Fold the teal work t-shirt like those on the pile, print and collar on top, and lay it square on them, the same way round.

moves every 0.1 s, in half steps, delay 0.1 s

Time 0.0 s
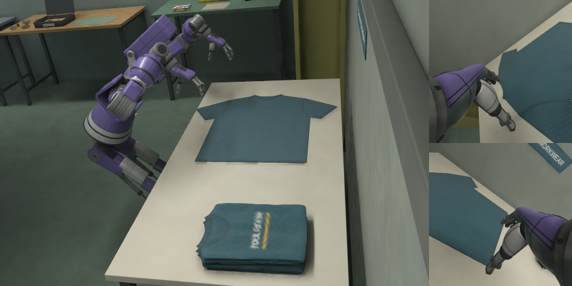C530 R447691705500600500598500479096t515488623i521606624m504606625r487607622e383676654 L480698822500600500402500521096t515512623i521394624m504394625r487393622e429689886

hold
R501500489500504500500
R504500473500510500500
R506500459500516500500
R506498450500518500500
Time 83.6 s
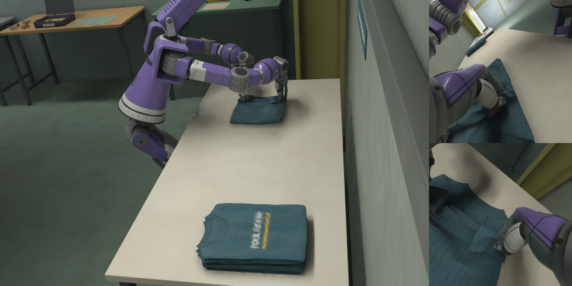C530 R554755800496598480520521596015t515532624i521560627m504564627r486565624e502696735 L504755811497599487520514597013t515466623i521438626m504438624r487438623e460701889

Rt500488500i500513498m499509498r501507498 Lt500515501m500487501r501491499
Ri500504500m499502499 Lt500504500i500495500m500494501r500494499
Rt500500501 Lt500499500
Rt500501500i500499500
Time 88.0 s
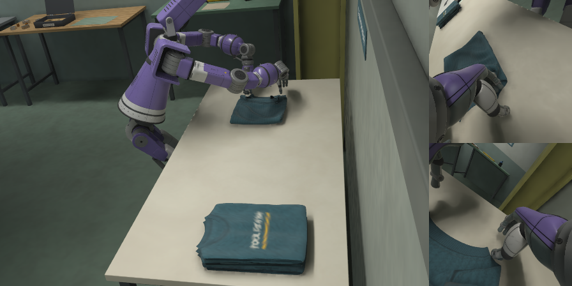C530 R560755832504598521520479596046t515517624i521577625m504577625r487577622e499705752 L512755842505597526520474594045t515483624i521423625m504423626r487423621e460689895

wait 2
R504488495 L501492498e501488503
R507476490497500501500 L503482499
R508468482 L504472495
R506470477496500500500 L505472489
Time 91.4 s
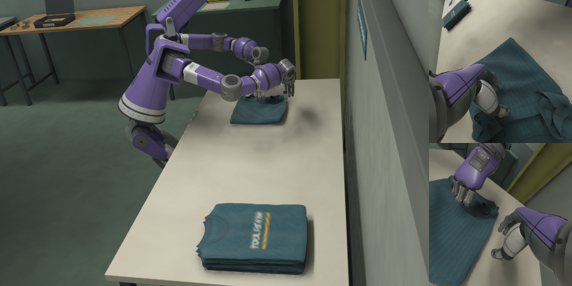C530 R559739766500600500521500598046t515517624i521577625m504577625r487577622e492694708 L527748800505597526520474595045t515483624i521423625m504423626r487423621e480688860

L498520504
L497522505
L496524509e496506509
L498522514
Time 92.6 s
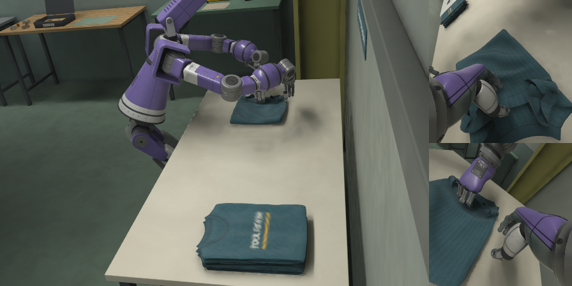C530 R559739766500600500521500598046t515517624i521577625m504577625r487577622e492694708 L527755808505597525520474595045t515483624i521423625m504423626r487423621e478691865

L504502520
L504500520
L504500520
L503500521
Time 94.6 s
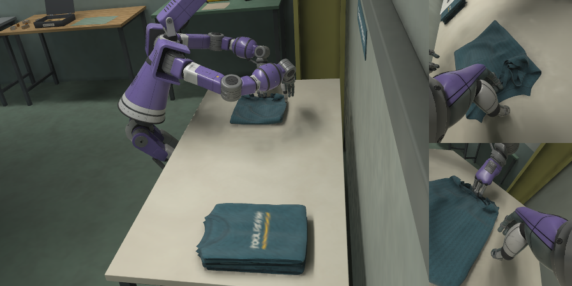C530 R559739766500600500521500598046t515517624i521577625m504577625r487577622e492694708 L531756830505597525520474595045t515483624i521424625m504423626r487423621e474690874

L505500522
L505502522
L503502521
L503502521
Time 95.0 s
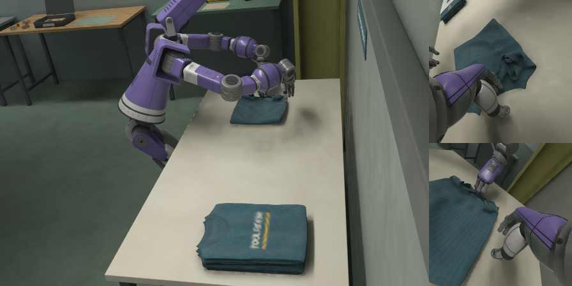C530 R559739766500600500521500598046t515517624i521577625m504577625r487577622e492694708 L532757835505597525520474595045t515483624i521424625m504423626r487423621e474690875

L505500522
L506500520
L503500512
hold
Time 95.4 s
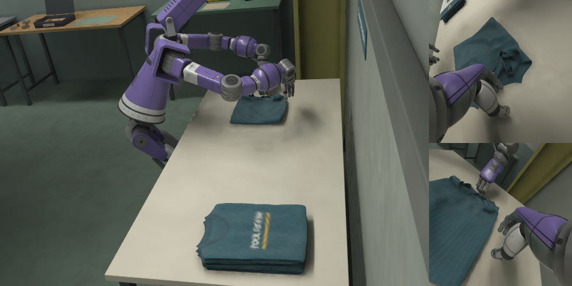C530 R559739766500600500521500598046t515517624i521577625m504577625r487577622e492694708 L533757839505597525520474595045t515483624i521424625m504423626r487423621e473690876

hold
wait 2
L500490500500496500500
L498478499500490500500
L495470496500486500500
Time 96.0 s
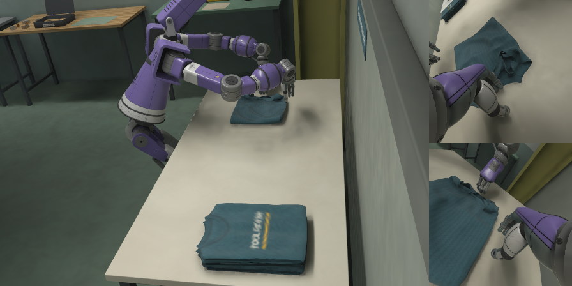C530 R559739766500600500521500598046t515517624i521577625m504577625r487577622e492694708 L533755839504597526517474595045t515483624i521424625m504423626r487423621e473689877

L492468490500486500500
L490468484500484500500e493480519
L488468479500482500500e494478517
L484470473500480500500
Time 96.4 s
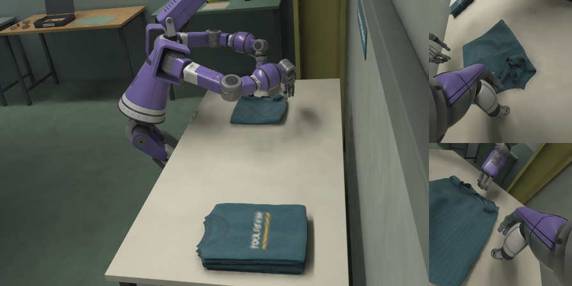C530 R559739766500600500521500598046t515517624i521577625m504577625r487577622e492694708 L531748836501596526505474596045t515483624i521424625m504423626r487423621e471686881

L482474467498480499500
L477480463499480502500
L476482460499478502500
L475484458500478500500
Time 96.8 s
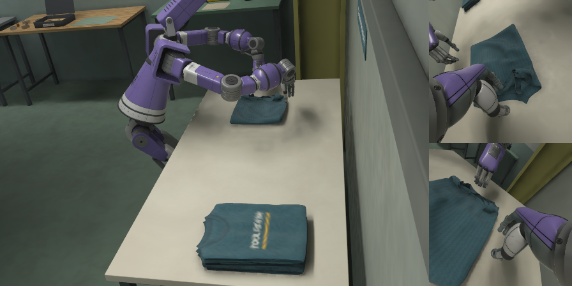C530 R559739766500600500521500598046t515517624i521577625m504577625r487577622e492694708 L526743828497597526491474596045t515483624i521424625m504423626r487423621e471684883

L474488455498478499500
L473494454500478500500
L472500456500476500500
L472504456500478500500e503492497
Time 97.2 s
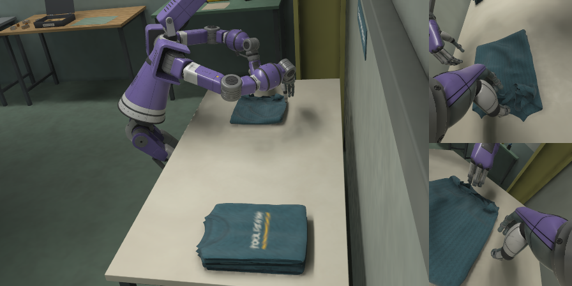C530 R559739766500600500521500598046t515517624i521577625m504577625r487577622e492694708 L520742819493596525475474593045t515483624i521424625m504423626r487423621e470683883

L475508458498478499500
L475512460500478500500
L476518462499480502500
L478524468499488502500
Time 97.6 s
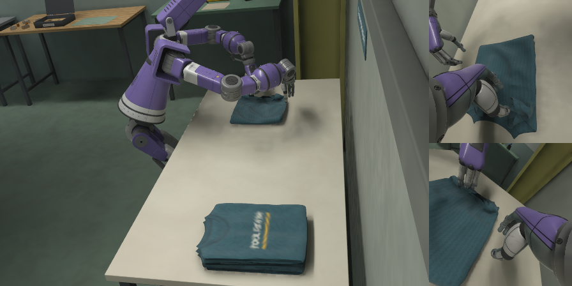C530 R559739766500600500521500598046t515517624i521577625m504577625r487577622e492694708 L515744811489596524461474588045t515483624i521424625m504423626r487423621e472683882

L480528473
L482530483
L485530489
L492528494
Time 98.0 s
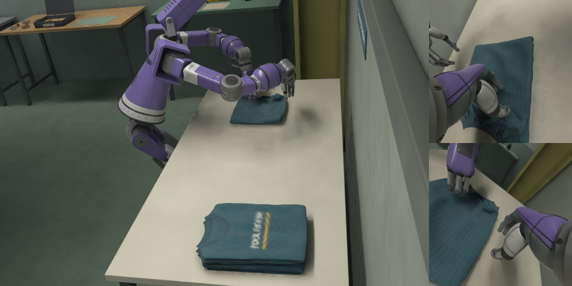C530 R559739766500600500521500598046t515517624i521577625m504577625r487577622e492694708 L511750806489597524459474588045t515483624i521424625m504423626r487423621e472686880

L493526497
L495516506
L493510515
L492506518
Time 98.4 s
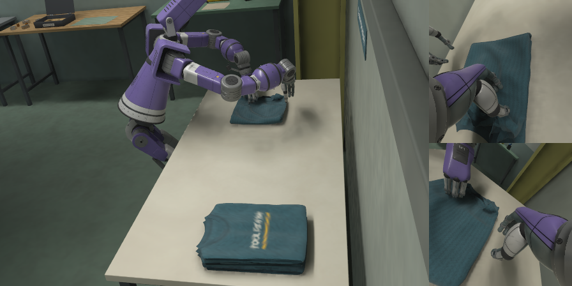C530 R559739766500600500521500598046t515517624i521577625m504577625r487577622e492694708 L510754807489597523459474588045t515483624i521424625m504423626r487423621e471688881

L492504518
L492502518
L492502523e489492519
L489502524
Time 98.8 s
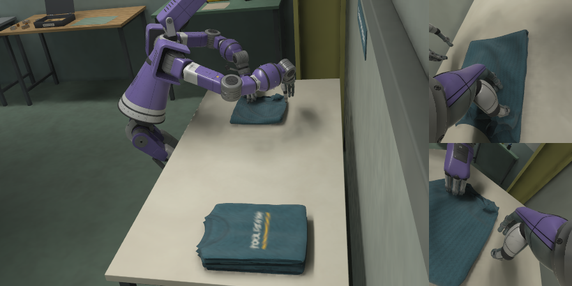C530 R559739766500600500521500598046t515517624i521577625m504577625r487577622e492694708 L508755811489597523460474588045t515483624i521424625m504423626r487423621e469688885

L490500522
L490500522500498500500
L490500522
L490502522
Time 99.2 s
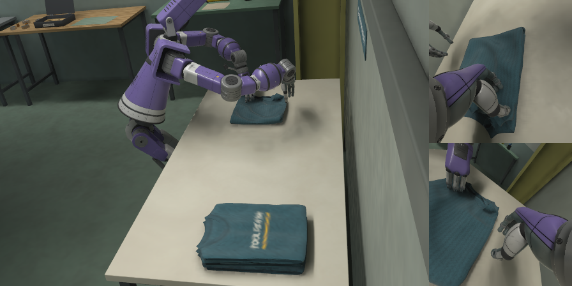C530 R559739766500600500521500598046t515517624i521577625m504577625r487577622e492694708 L506755816489597523459474587045t515483624i521424625m504423626r487423621e466687889

L492502523
L492502523
L490500522
L490500522
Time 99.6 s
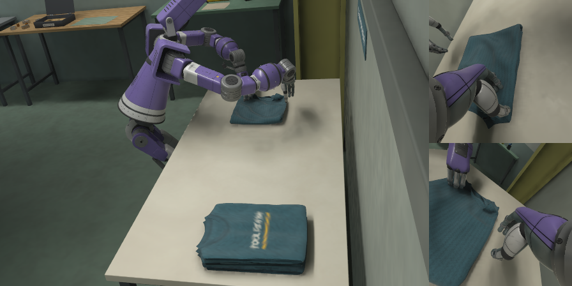C530 R559739766500600500521500598046t515517624i521577625m504577625r487577622e492694708 L504755821489597523459474587045t515483624i521424625m504423626r487423621e462687893

L490500522
L490502522
L490502522
L490502522
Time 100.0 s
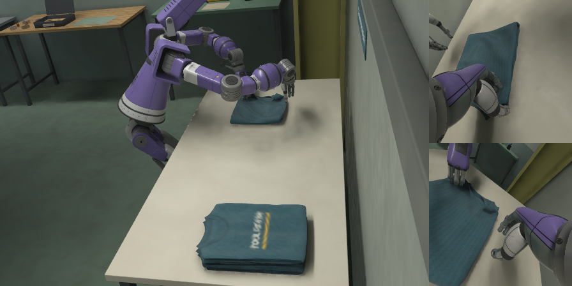C530 R559739766500600500521500598046t515517624i521577625m504577625r487577622e492694708 L502755825489597523459474587045t515483624i521424625m504423626r487423621e459687896

L492500523
L490500522
L490502522m500500499
L490502522
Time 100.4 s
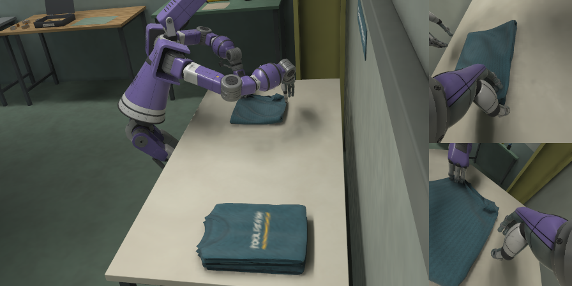C530 R559739766500600500521500598046t515517624i521577625m504577625r487577622e492694708 L500756830489597523459474587045t515483624i521424625m504423625r487423621e455687899

L491502524e484490515
L490500522
L490500522
L489502524m499501500
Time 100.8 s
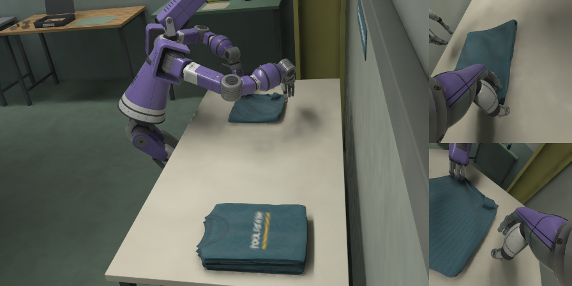C530 R559739766500600500521500598046t515517624i521577625m504577625r487577622e492694708 L498756834489597523459474587045t515483624i521424625m504422625r487423621e452685902

L491502524
L490502522
L490502522m500501501
L490502522
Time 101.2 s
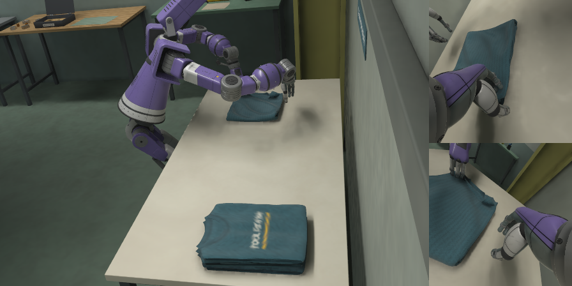C530 R559739766500600500521500598046t515517624i521577625m504577625r487577622e492694708 L496756839489597523459474587045t515483624i521424625m503423625r487423621e448685905

L490502522
L494502513m501501500
L497500505
hold
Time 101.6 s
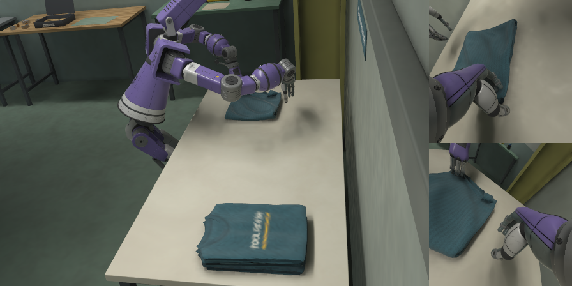C530 R559739766500600500521500598046t515517624i521577625m504577625r487577622e492694708 L494756842489597523459474587045t515483624i521424625m504423626r487423621e445685907

hold
Lm500501499
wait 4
R495500511501504498500 L500502500
R487500523503510497500 Lm500499500
R483500532505514498500e489500482 L500504500
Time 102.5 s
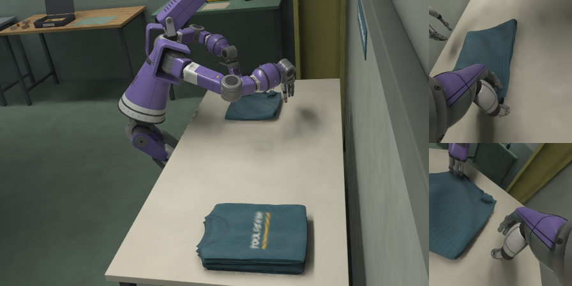C530 R558739768501600501524499597046t515517624i521577625m504577625r487577622e491694707 L495756842489597523459474587044t515483624i521424625m504424625r487423621e445685907

R481500535506516496500
R479500541506518496500 Lm499500501
R476502542506520496500 L502502501
R475504546507520494500
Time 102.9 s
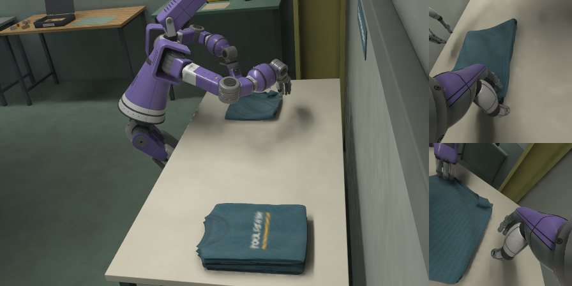C530 R554739776504600505536494593046t515517624i521577625m504577625r487577622e489695703 L495757842489597523459474587045t515483624i521424625m504423626r487423621e446685907

R472504546509522495500 L500504500
R470504550509522495500
R469504552509522495500 Lm500499500
R469506554509524495500
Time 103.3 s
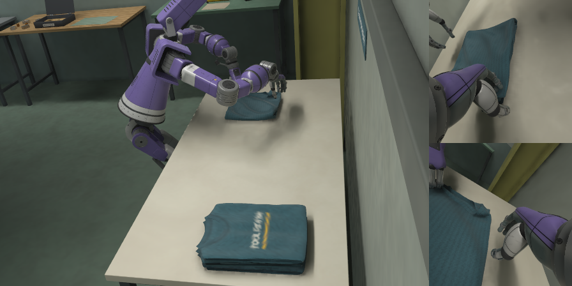C530 R548740787509599509550487586046t515517624i521577625m504577625r487577622e487697702 L495757842489597523459474587044t515483624i521424625m504424626r487423621e446686907

R467508553509524495500
R466512555509524495500
R469514552509524495500 Lm501499500
R469516552509524495500
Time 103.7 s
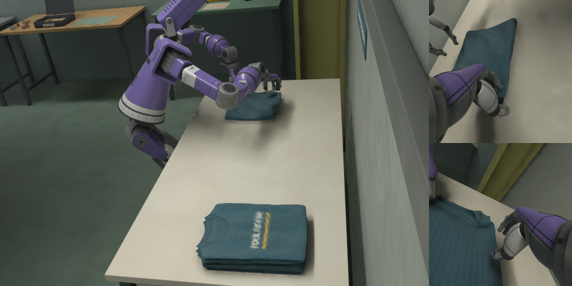C530 R541743798514598514564481575046t515517624i521577625m504577625r487577622e487703706 L495757842489597523459474587045t515483624i521424625m504423625r487423621e446686907

R472516546509522495500
R475520544507520494500
R480524539506516496500e494538532
R484528534503510497500e495528529
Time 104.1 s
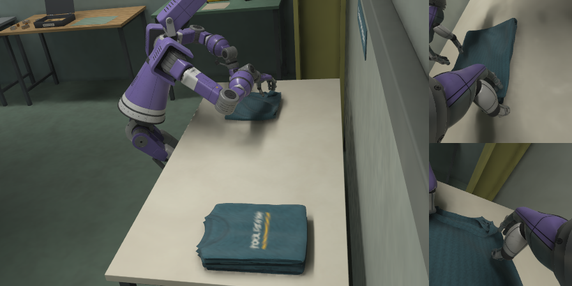C530 R536747807519597517573475564046t515517624i521577625m504577625r487577622e485712712 L495757842489597523459474587045t515483624i521424625m505423625r487423621e446685907

R489530528
R495532520 Lm499499500
R500530513
R507518510
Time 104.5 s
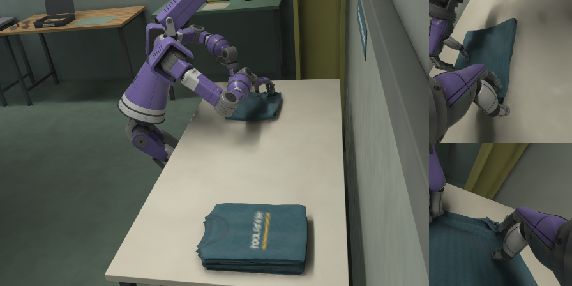C530 R535753812520597517574474562046t515517624i521577625m504577625r487577622e484716716 L495757842489597523459474587045t515483624i521424625m504423625r487423621e446685907

R511510510
R513504510 Li500499500
R513504510 Lm500499501
R516502514
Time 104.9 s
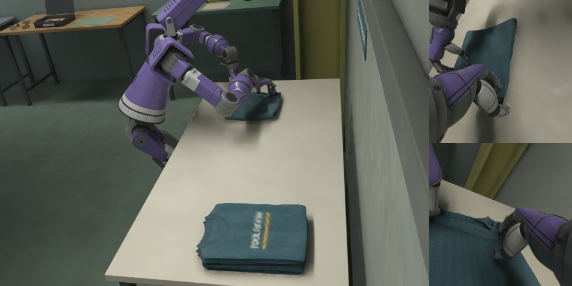C530 R537754814520597517574474562046t515517624i521577625m504577625r487577622e485717719 L495757842489597523459474587045t515483624i521423625m504423625r487423621e446685907

R517502515
R517502515
R517502515
R519500516
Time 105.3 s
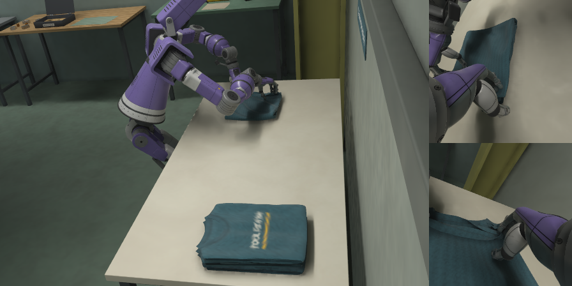C530 R541755817520597517574474562046t515517624i521577625m504577625r487577622e487717723 L495757842489597523459474587045t515483624i521423625m504423626r487423621e446685907

R519500516
R519500516
R519500516
R517500515
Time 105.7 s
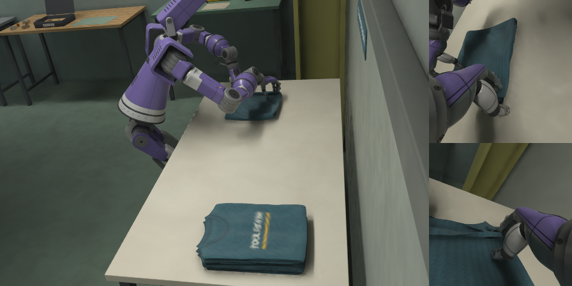C530 R545755820520597517574474562046t515517624i521577625m504577625r487577622e489717727 L495757842489597523459474587045t515483624i521423625m504423626r487423621e446685907

R517502515 Lm501500500
R520502514
R519500516
R518500517 Lm500499500
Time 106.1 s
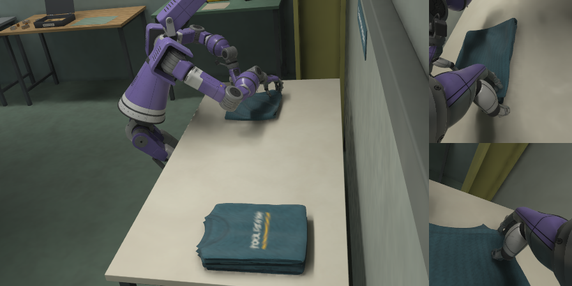C530 R549755823520597517574474562046t515517624i521577625m504577625r487577622e490716731 L495757842489597523459474587045t515483624i521423625m505423625r487423621e446685907

R517500515
R519500516
R519502516 Li500501500
R519502516 Lm499499500
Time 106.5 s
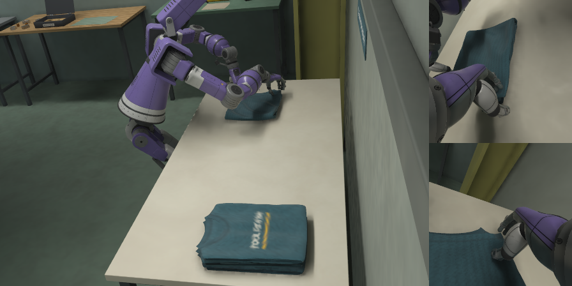C530 R553755827520597517574474562046t515517624i521577625m504577625r487577622e492715736 L495757842489597523459474587045t515483624i521423625m504423625r487423621e446685907

R517500515
R517500515e511490518
R519502516e510488520 Li500499500
R519502516
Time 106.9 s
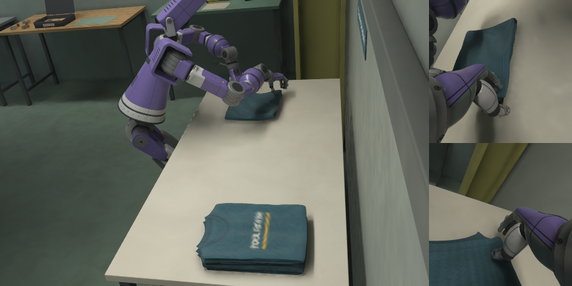C530 R556756830520597516574474562046t515516624i521577625m504577625r487577622e494714740 L495757842489597523459474587045t515483624i521423625m504423625r487423621e446685907

R519500516
R517502515
R517500515
R519500516 Lm500500501
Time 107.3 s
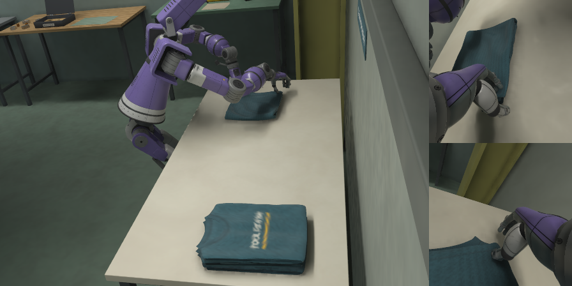C530 R560755833520597517574474562046t515516624i521577625m504577625r487577622e495712745 L495757842489597523459474587045t515483624i521423625m504423625r487423621e446685907

R519500516
R519502516
R517502515 Lm501499500
R519500516
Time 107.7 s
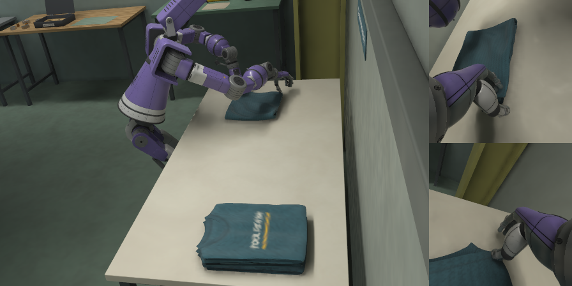C530 R564756836520597517574474562046t515516624i521577625m504577625r487577622e496711750 L495757842489597523459474587045t515483624i521423625m504423626r487423621e446685907

R517500515
R517502515
R517500515
R511500510
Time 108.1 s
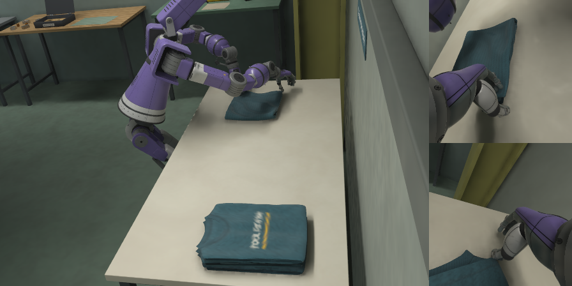C530 R568756839520597517574474562046t515516624i521577625m504577625r487577622e497709756 L495757842489597523459474587045t515483624i521423625m505423625r487423621e446685907

Lm499499500
hold
hold
R500496500499498502500t500496500i500504500m500504500r500505500 L499490502t500505500i500495500m500494501r500495500
R502492501497496503500 L499478502i500494500
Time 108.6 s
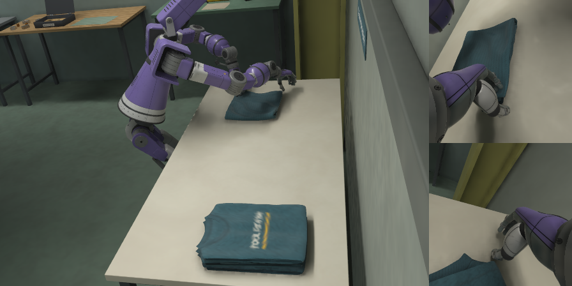C530 R568756840520597517574474563046t515516624i521577625m504577625r487577622e497708756 L495757842489597523459474587045t515483624i521423625m504423625r487423621e445685907

R502490501497494503500 L500470500i500496500m500494500
R500488500495492502500 L501470498i500499500m500499500
R501488498495490502500i500501500 L503470499500492500500i500501500
R501486498494490504500 L502472501500482500500m500502500
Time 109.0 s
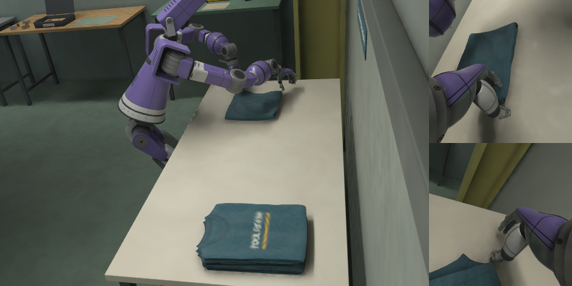C530 R568754840517597514571477567053t515513624i521581625m504581625r487582622e498705757 L495751842489597523458474587055t515488624i521418625m504417626r487418621e445683908

R500486500494490504500 L502480501500476500500
R498486499494490504500 L502488501498474499500e497490503
R497486497494490504500 L504492502498474499500
R497484497493488506500 L504492502498472499500
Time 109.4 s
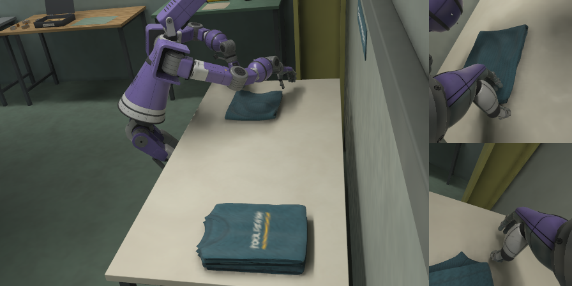C530 R568751839514598511566482573054t515512624i521581625m504581625r487582622e500702758 L495747842485597520444475579055t515488624i521419625m504418626r487418621e444681909

R495484497493488506500 L503492499498472499500
R493484497493488506500 L502492501500472500500
R492486494493488506500 L504492502501472498500
R491488491493486506500 L504492500499470497500
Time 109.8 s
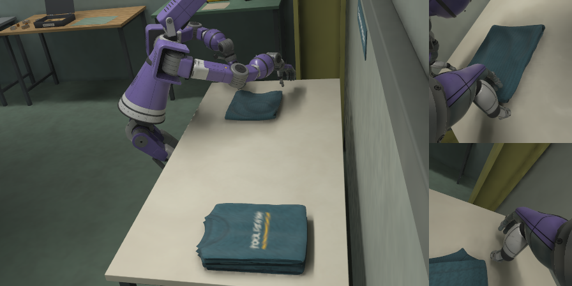C530 R567748838509599507560488579054t515512624i521581625m504581625r487582622e501699758 L495745842482597516429475566054t515488624i521419625m504418626r487418621e443681909

R490488493494486504500 L504492502498470499500
R488490492491486505500 L502492501500470500500
R486492491491486505500 L502494501500468500500
R486494491493488506500 L504498502499468497500
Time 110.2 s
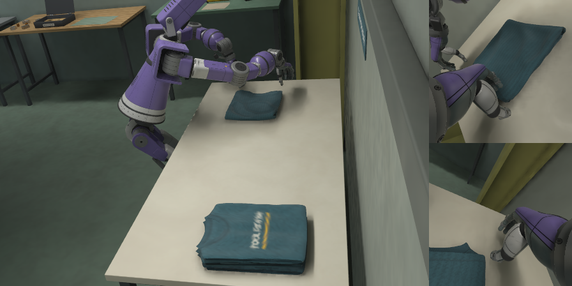C530 R564746837506600503552495585054t515512624i521581625m504581625r487582622e502697758 L496744842480597512416476549054t515488624i521419625m504418626r487418621e442681909

R486496491493488506500 L504500502499468497500
R486498491491488505500 L502500501501468498500e506500496
R486500491491486505500 L502500501500468500500
R486502491493486506500 L504500500498468499500
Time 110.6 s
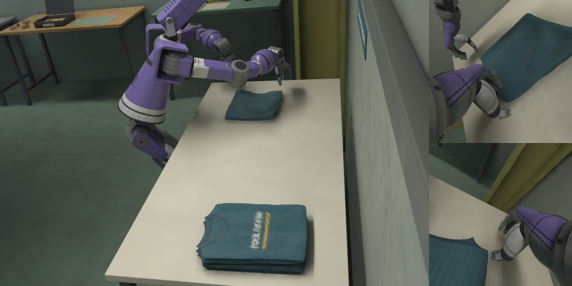C530 R561745835502600497544501590054t515512624i521581625m504581625r487582622e502695758 L497744842479598507407478528054t515488624i521419625m504418626r487418621e443682909

R485502493493488506500 L503502499499466497500
R485502493494490504500 L502500501501466498500
R485504493494490504500 L502500501501466498500
R487508494493488506500 L502500501500466500500
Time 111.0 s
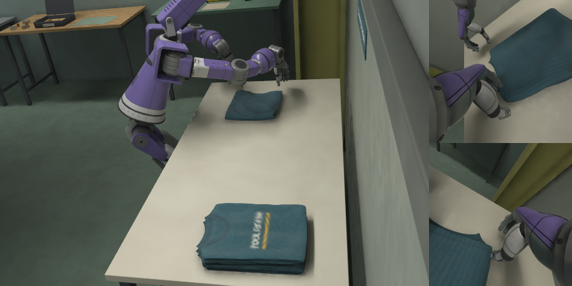C530 R558745833500600493536507593054t515512624i521581625m504581625r487582622e502695759 L497744842479598501402479504054t515488624i521419625m504418626r487418621e445683908

R488508497493490506500 L502500501501468498500e516500490
R490506498494490504500e502490505 L504500502501468498500
R491506496495492502500e503492503 L504500502501466498500
R494504495495492502500 L502500501500466500500
